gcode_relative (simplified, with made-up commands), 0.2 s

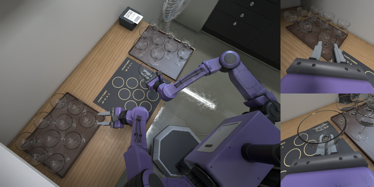R 620 8 66, 90 -1 -43, -1 -100 1, 10. L 542 365 134, 58 70 -42, 77 -64 0, 36. Base. Camera 353 324 910, 21 -24 -95, -63 -77 6

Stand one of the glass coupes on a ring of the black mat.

T1 G91 G1 X20.5 Y40.6 Z2.6 A0.4 B0.0 C7.4 S0.0
